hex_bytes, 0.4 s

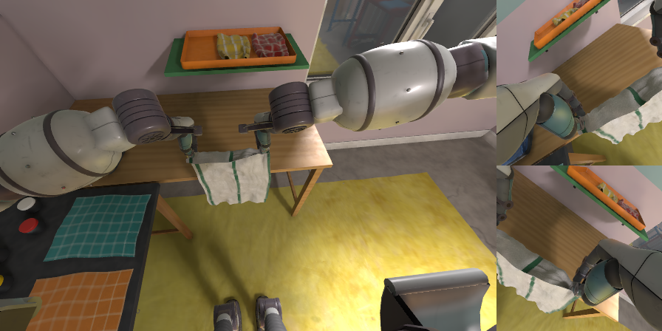R 50 468 407, 1 100 -6, -15 6 99, 0, tips 23 50 151, 30 69 153, 6 70 153. L -188 469 388, 1 100 -6, 5 -6 -100, 0, tips 22 -52 151, 30 -71 154, 6 -65 152. Base. Head -6 54. Camera 748, 0 81 58, 100 0 0

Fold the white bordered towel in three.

80488AAA57BA808814FFF8008008008008008008008008007F5781AAA84D7FA802FFF800800800800800800800800800800800800800800
